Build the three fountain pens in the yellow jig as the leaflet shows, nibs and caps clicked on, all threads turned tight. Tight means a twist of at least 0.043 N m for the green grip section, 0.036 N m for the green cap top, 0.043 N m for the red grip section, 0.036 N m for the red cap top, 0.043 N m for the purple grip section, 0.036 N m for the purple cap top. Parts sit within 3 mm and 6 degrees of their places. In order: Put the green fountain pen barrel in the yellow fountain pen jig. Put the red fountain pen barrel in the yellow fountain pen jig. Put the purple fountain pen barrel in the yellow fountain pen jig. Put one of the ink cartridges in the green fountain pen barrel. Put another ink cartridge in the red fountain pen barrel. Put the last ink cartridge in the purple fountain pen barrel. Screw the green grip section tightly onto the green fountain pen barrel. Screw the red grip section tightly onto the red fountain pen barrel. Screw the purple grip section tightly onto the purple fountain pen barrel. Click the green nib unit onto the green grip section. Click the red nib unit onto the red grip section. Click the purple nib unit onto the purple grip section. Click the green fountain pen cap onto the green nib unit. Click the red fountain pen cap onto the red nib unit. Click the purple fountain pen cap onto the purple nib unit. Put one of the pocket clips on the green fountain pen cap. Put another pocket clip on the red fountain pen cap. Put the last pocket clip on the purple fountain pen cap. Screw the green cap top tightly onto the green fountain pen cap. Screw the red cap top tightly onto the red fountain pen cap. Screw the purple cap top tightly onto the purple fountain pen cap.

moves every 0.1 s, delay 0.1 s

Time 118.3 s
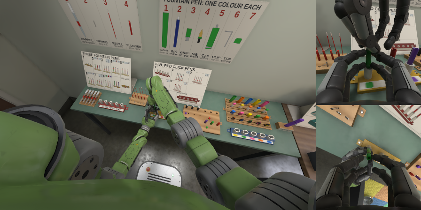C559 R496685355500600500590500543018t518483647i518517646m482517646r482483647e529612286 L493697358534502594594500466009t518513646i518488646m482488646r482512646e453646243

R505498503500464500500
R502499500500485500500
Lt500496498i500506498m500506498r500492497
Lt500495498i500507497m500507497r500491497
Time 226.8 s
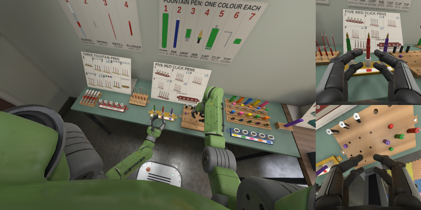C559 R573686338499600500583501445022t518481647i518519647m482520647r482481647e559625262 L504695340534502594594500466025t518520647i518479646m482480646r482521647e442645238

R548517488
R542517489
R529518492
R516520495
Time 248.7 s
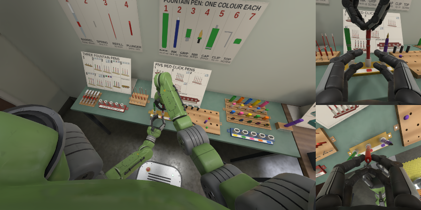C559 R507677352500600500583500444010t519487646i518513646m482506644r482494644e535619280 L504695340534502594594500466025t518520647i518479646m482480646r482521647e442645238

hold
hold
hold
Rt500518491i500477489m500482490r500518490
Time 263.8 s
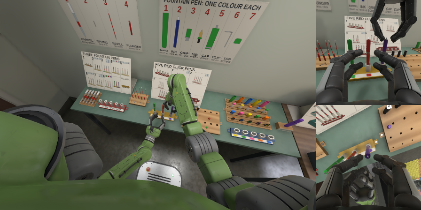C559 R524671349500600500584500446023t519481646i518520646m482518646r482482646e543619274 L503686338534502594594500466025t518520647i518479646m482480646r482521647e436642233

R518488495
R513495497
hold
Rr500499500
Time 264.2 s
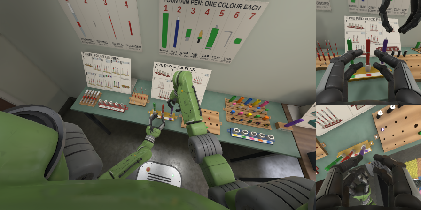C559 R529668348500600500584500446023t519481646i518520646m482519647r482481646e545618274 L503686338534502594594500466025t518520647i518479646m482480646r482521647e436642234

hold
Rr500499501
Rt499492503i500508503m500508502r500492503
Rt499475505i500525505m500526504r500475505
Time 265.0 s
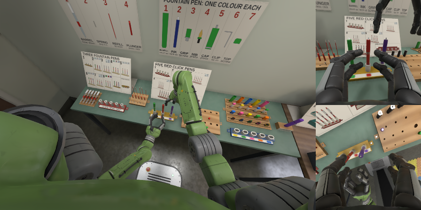C559 R529668348500600500584500446114t518435649i518565649m482565649r482435649e545618274 L503686338534502594594500466025t518520647i518479646m482480646r482521647e436642233

hold
hold
hold
R505497501500494500500t500506500i500497500m500497500r500502500
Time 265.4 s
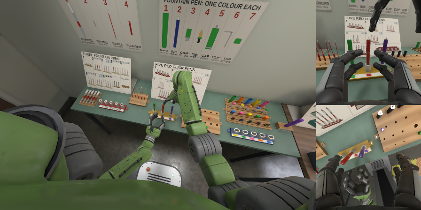C559 R529668348500600500584500446126t518426646i518574647m482573647r482426647e545618274 L503686338534502594594500466025t518520647i518479646m482480646r482521647e436642233

R510495503500489500500t500512500i500492500m500491500r500508500
R513497505500487500500t500512500i500488500m500488500r500512500
R514500507500488500500t500509500i500489500m500489500r500511500
R514502507500490500500t500506500i500489500m500489500r500511500
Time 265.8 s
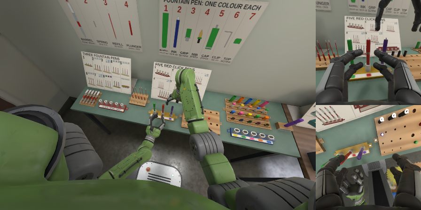C559 R534667351500600500592500461106t518440647i518561647m482561647r482438647e547616276 L503686338534502594594500466025t518520647i518479646m482480646r482521647e436642234

R513503507500491500500t500505500i500489500m500489500r500511500
R513503507501492500500t500505500i500489500m500489500r500511500
R513503507501493500500t500506499i500489499m500489498r500511499
R514504507500493500500t500507499i500489494m500488493r500511495
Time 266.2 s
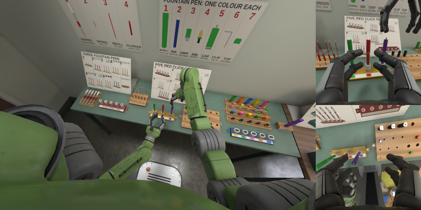C559 R539668354500600500596500472085t518447647i518548647m482547646r482452647e548615278 L503686338534502594594500466025t518520647i518479646m482480646r482521647e436642233

R513504506500493500500t500508500i500488489m500487488r500512490
R513504507501492500500t500508498i500487485m500488486r500513485
R513505507501491500500t500509495i500489490m500489491r500511489
R513504507500491500500t500509491i500490495m500490496r500510494
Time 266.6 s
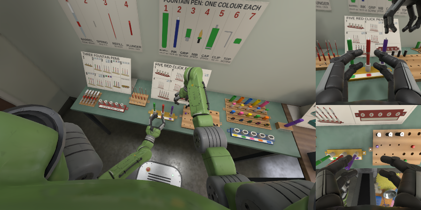C559 R544670357500600500598500482060t518456645i518532633m482532633r482467634e550614280 L503686338534502594594500466025t518520647i518479646m482480646r482521647e436642233

R513504506500491500500t500510488i500490499m500491499r500510498
R513505507501491499500t500511489i500494499r500506499
R513506507501491500500t500509494i500494500m500494500r500505500
R513506506500490500500t500507498i500496500m500496500r500505500
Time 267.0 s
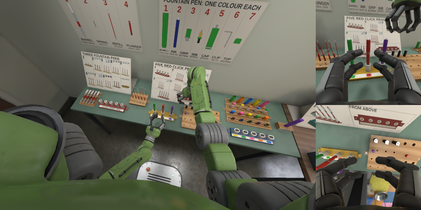C559 R550673361500600500600500498034t518472631i518522631m482521631r482477631e552613284 L503686338534502594594500466025t518520647i518479646m482480646r482521647e436642233

R512507506500490500500t500507500
R511508506501489500500t500506500i500498500
R511509506501489500500t500505500
R510511505501491500500t500500499i500499499m500499499r500501499
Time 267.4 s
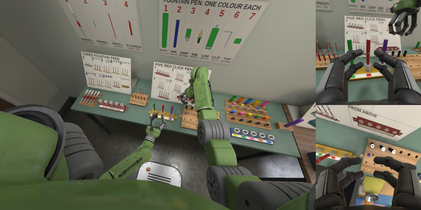C559 R555676364500600500599500512024t518479631i518519631m482519631r482481631e554613286 L503686338534502594594500466025t518520647i518479646m482480646r482521647e436642233

R508511504500494500500t500502498i500494497m500494497r500506497
R506512502t500502500i500499500m500499500r500500501
R504513502t500503499i500497499m500497499r500503499
R502514500501500500500t500501501i500503501m500503501r500497501
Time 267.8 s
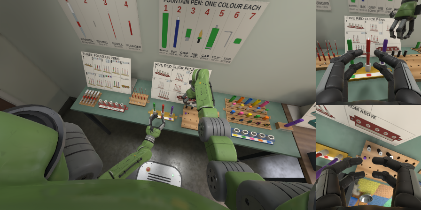C559 R558683366500600499598500519018t518481630i518516630m482516630r482484630e555613290 L503686338534502594594500466025t518520647i518479646m482480646r482521647e436642233

R501514499
R500514499
R500514499
R500514499
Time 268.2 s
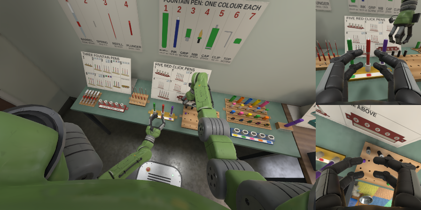C559 R558688366500600499598500519020t518482631i518518630m482518630r482482630e555615290 L503686338534502594594500466025t518520647i518479646m482480646r482521647e436642233

R500514499
R500514499
R500515499
R500516499
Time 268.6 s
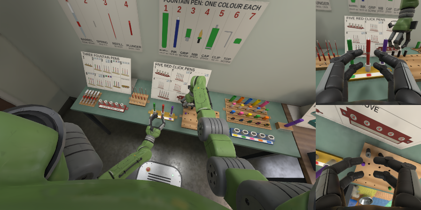C559 R558696366500600499598500519021t518482631i518518630m482518630r482482630e555616291 L503686338534502594594500466025t518520647i518479646m482480646r482521647e436642233

R500516499
R500510499
hold
R500500499
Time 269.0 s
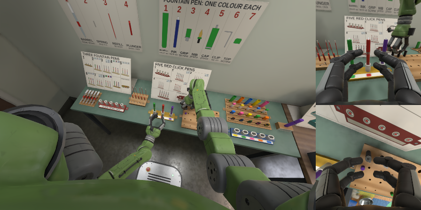C559 R558700366500600500598500519021t518482631i518518630m482518630r482482630e555617292 L503686338534502594594500466025t518520647i518479646m482480646r482521647e436642233

hold
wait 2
R500500499500499500500t500506500i500496500m500496500r500504500
R501500499500498500500
Rt500505500i500496500m500496500r500505500
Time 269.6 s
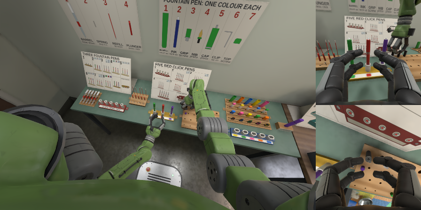C559 R558701366500600500598500521014t518486631i518516630m482516630r482484630e555617292 L503686338534502594594500466025t518520647i518479646m482480646r482521647e436642233

Rt500503500i500496500m500496500r500504500
Rt500502500i500496500m500496500r500504500
Rt500499499i500499500m500499500r500501500
Rt500500498i500497498m500498498r500502498
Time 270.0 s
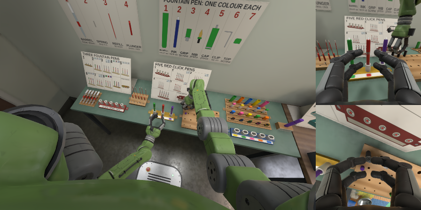C559 R558701366500600500598500521009t518488630i518513630m482512630r482488630e556617292 L503686338534502594594500466025t518520647i518479646m482480646r482521647e436642233

Rt500502497i500495497m500496497r500504497
hold
Rt500504499i500494498m500496499r500504499
hold
R500498499
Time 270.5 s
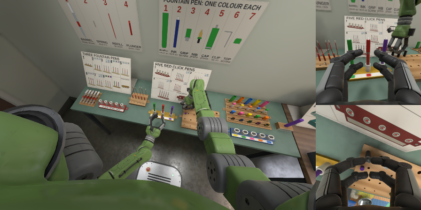C559 R558701366500600500598500521009t518488630i518512630m482508627r482493628e555617292 L503686338534502594594500466025t518520647i518479646m482480646r482521647e436642233

R500497499t500504498i500493497
R500496499t500505498m500498500r500502500
R500495499
R499494499
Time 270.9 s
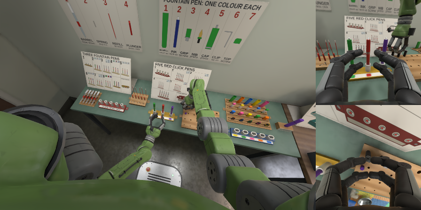C559 R558700366500600500598500521007t518489630i518512631m482507628r482493628e555617291 L503686338534502594594500466025t518520647i518479646m482480646r482521647e436642233

R499494498
R500493499
R501490498
R502489497i500494497m500499500r500501500
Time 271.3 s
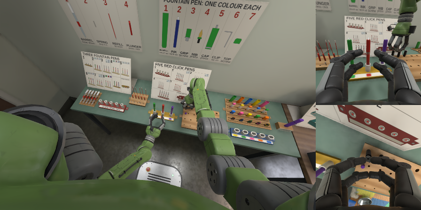C559 R558698366500600500598500521007t518488631i518512631m482507628r482493628e555617291 L503686338534502594594500466025t518520647i518479646m482480646r482521647e436642233

R501492497t500504498
hold
R500499499i500495498m500500499
Rt500503498i500496498m500501500r500499500
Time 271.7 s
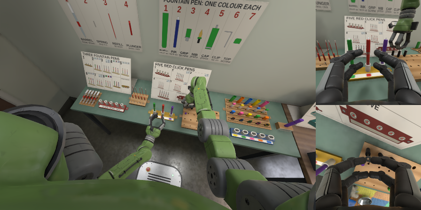C559 R558695366500600500598500521007t518488631i518512631m482507629r482493629e556617290 L503686338534502594594500466025t518520647i518479646m482480646r482521647e436642233

hold
hold
R500491499
R499480499501500500500i500495497m500499500r500501500
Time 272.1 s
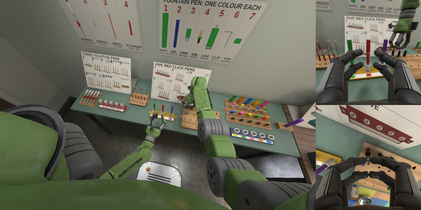C559 R559695365500600500598500521007t518489631i518512631m482508629r482492629e556617290 L503686338534502594594500466025t518520647i518479646m482480646r482521647e436642233

R497467498t500504498i500494497r500502499
R491459497500501499500
R475459495499508499500
R457465493499516500500t500503498i500495498
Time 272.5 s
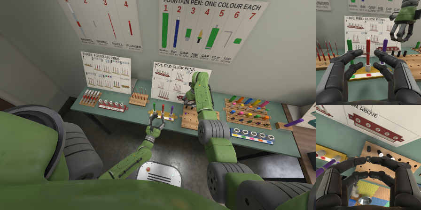C559 R557682365500600501598500520007t518489631i518512631m482508629r482493629e555615287 L503686338534502594594500466025t518520647i518479646m482480646r482521647e436642233

R445473491499520500500r500500501
R441479491499520500500
R439481491500520500500m500501500
R439482491500520501500i500496498r500499500
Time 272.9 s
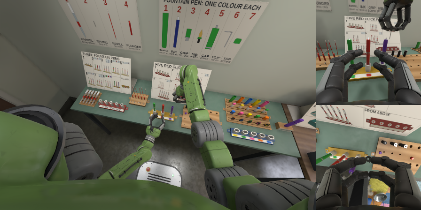C559 R536670362501600500600499495007t518489631i518512632m482508629r482493629e546613285 L503686338534502594594500466025t518520647i518479646m482480646r482521647e436642233

R440482490500520501500t500502499i500497498m500501501
R441483491499520501500
R441487491499520500500i500496498
R443494492500520500500m500499500
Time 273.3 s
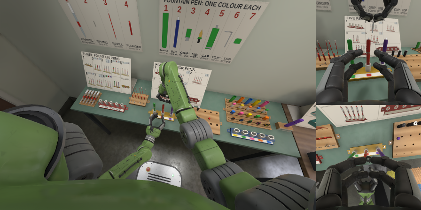C559 R507662357501600500592499462007t518489631i518512631m482509630r482492629e532609286 L503686338534502594594500466025t518520647i518479646m482480646r482521647e436642234

R458513493500514501500t500503498m500499499r500501499
R476530495500508501500
R491532497
R499524499i500495497
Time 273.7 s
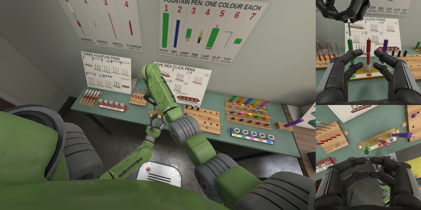C559 R492668355502600499584498446007t518489631i518512631m482508629r482492629e527611287 L503686338534502594594500466025t518520647i518479646m482480646r482521647e437642233

R502514499m500499500r500501500
R502506499501500501500i500494497
Rm500499499
hold
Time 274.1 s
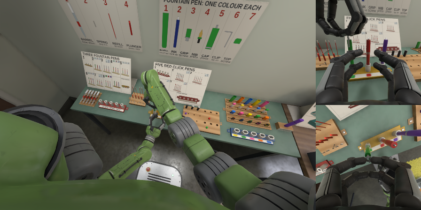C559 R491675355501600500584499445007t518489631i518512631m482508629r482493629e526614286 L503686338534502594594500466025t518520647i518479646m482480646r482521647e436642233

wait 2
Ri500495497
hold
R502500498
hold
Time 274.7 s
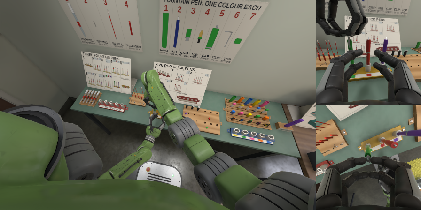C559 R491675355500600500584500446007t518489631i518512631m482507628r482493629e527614286 L503686338534502594594500466025t518520647i518479646m482480646r482521647e436642233

hold
hold
R501500500
R501502501
R501505501
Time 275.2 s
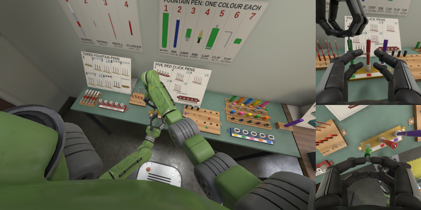C559 R492676355501600500584499446007t518489631i518512631m482507628r482493629e527614287 L503686338534502594594500466025t518520647i518479646m482480646r482521647e436642233

R501507499
hold
hold
R501499499
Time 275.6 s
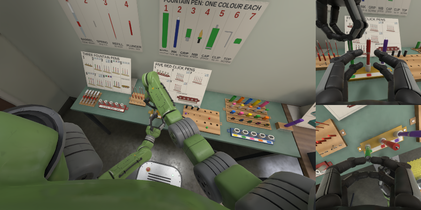C559 R492678355501600500584499446007t518489631i518512631m482507628r482493629e527614286 L503686338534502594594500466025t518520647i518479646m482480646r482521647e436642233

hold
Rt500502499i500496498
R501499499500499500500t500501499i500499499
R501499499500498500500t500499500i500501500m500501500r500499500
Rt500498500i500502500m500502500r500498500
R501498499t500497500i500503500m500502500r500497500
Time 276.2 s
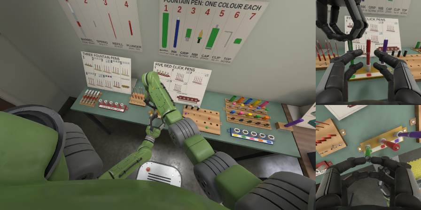C559 R492678355501600500585499447008t518488631i518512631m482508629r482493629e527614287 L503686338534502594594500466025t518520647i518479646m482480646r482521647e436642233

R501491499t500493500i500507500m500509501r500491501
R503482499500499500500t500495500i500505500r500491502
R515476500500495501500i500503499m500507501r500493501
R531476501500491500500m500504501
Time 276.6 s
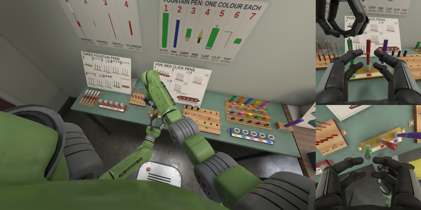C559 R492674355500600500585500448019t518482631i518518631m482515629r482485630e527613286 L503686338534502594594500466025t518520647i518479646m482480646r482521647e436642233

R547486502500488500500m500502501r500498500e522496495 Le500500500
R558498503500485500500
R562505504499483500500
R562506505499483499500
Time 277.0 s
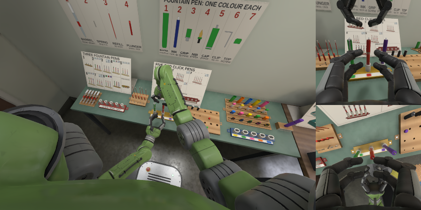C559 R510668357500600501593501463021t518482631i518518630m482518630r482482630e536613284 L503686338534502594594500466025t518520647i518479646m482480646r482521647e437642233

R562507504500483499500
R562508504500483499500
R562508504500483499500
R562507505500483499500
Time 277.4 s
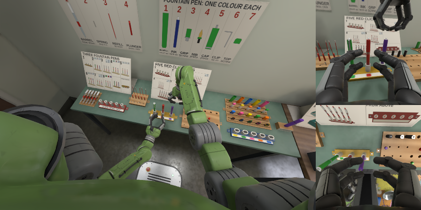C559 R536671360500600500599500488021t518482631i518518630m482518630r482482630e547614283 L503686338534502594594500466025t518520647i518479646m482480646r482521647e436642233

R560510505500483500500
R557516505500484500500
R544530503501488499500
R528542502501493499500
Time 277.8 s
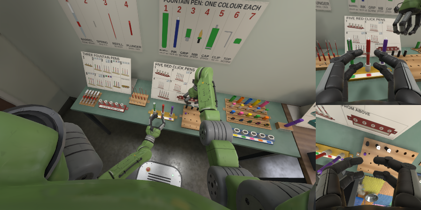C559 R564678363499600499599501515021t518482631i518518630m482518630r482482630e559613287 L503686338534502594594500466025t518520647i518479646m482480646r482521647e436642233

R512544500501497499500
R503539500
R499530499
R498521499501500500500
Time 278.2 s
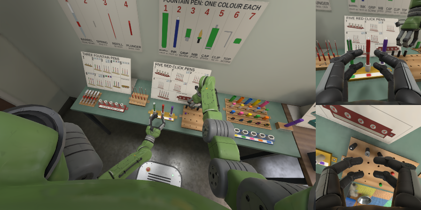C559 R570696364500600499598500519021t518482631i518518630m482518630r482482630e560617289 L503686338534502594594500466025t518520647i518479646m482480646r482521647e436642233

R498512499
hold
hold
hold
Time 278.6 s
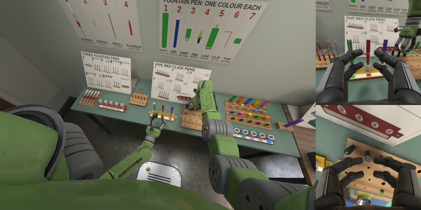C559 R569700364500600500598500519021t518482631i518518630m482518630r482482630e560618290 L503686338534502594594500466025t518520647i518479646m482480646r482521647e436642233

hold
hold
R499500499
R498500499
R499499499
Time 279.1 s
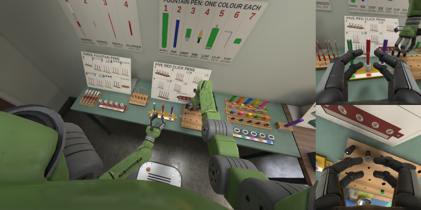C559 R569700364500600500598500519021t518482631i518518630m482518630r482482630e560618290 L503686338534502594594500466025t518520647i518479646m482480646r482521647e436642233

hold
R500499499
Rt500503500i500497500m500497500r500503500
R500500499t500506500i500495500m500495500r500505500
R500501499m500495500
Rt500504500i500495500m500495500r500505500
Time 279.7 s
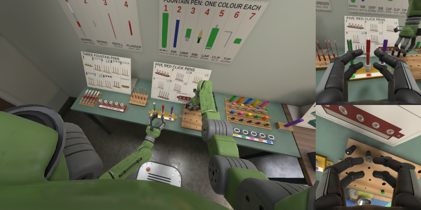C559 R569700364500600500598500519015t518485631i518516630m482516630r482484630e560618290 L503686338534502594594500466025t518520647i518479646m482480646r482521647e436642233

Rt500503500i500495500m500496500r500505500
Rt500499499i500499499m500499499r500501499
Rt500501498i500496497m500497498r500503498
Ri500495497m500497498r500503498
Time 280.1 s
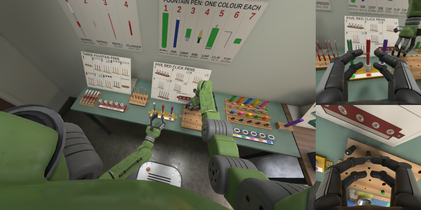C559 R569701364500600500598500519009t518488630i518513631m482511630r482489630e560618290 L503686338534502594594500466025t518520647i518479646m482480646r482521647e436642233

Rt500503498i500493497m500495498r500505498
R499499499
Rt500504498m500497499
hold
R499498499
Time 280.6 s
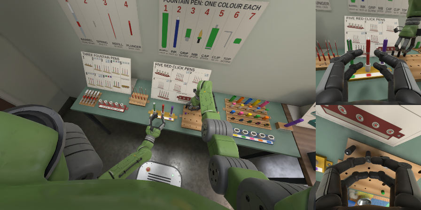C559 R569701364500600500598500519009t518488630i518513631m482507628r482493628e560618290 L503686338534502594594500466025t518520647i518479646m482480646r482521647e436642233

R499497499
R499496499
R500495499
R500495499t500504499i500492496m500497499r500503499
R500494499m500498500r500502500
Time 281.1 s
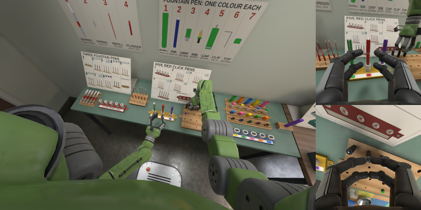C559 R569699364500600500598500519007t518489630i518511630m482507628r482493628e560618289 L503686338534502594594500466025t518520647i518479646m482480646r482521647e436642233

R500492499t500503499i500494497
R501490498
R501489497i500495498m500499500r500501500
R501492497i500496498m500501500r500499500
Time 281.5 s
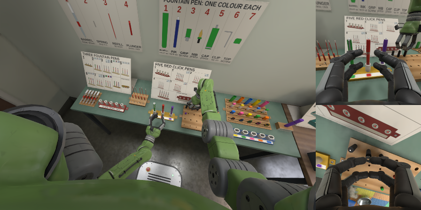C559 R569696364500600500598500519006t518489631i518511630m482507629r482493629e560618288 L503686338534502594594500466025t518520647i518479646m482480646r482521647e436642233

Rt500502498i500498499
Rm500501500r500499500
Rt500501499
Rt500502499i500497499m500499500r500501500
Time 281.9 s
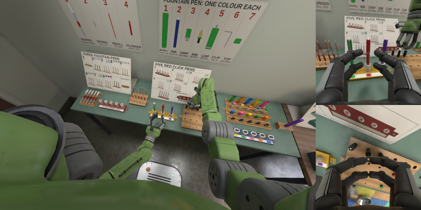C559 R569695363500600500598500519006t518489630i518511630m482508629r482492629e560618288 L503686338534502594594500466025t518520647i518479646m482480646r482521647e436642233

Rt500503499i500495498m500498499r500502499
R499494499m500497499r500503499
R497486498t500504499i500494497
R489477497500503499500t500503499i500495498
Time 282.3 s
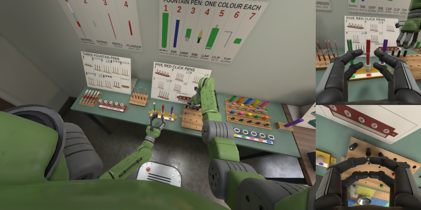C559 R569692363500600500598500519004t518490630i518510631m482507629r482493629e560617287 L503686338534502594594500466025t518520647i518479646m482480646r482521647e436642233

R477469495500509499500t500502499i500496498m500499500r500501500
R463466493500515500500i500497499m500500501r500500501
R451468490499518500500
R444471489499519500500t500501500i500498499
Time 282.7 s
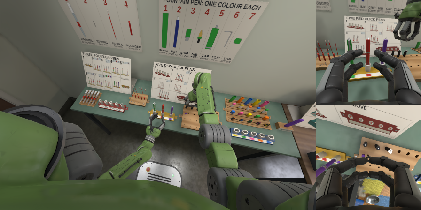C559 R557681361500600501600500504003t518490630i518510631m482507630r482493630e556617284 L503686338534502594594500466025t518520647i518479646m482480646r482521647e436642233

R442473489499520500500m500501500r500499500
R442474490499521501500i500499499
R441473490500521501500
R440475489500522501500
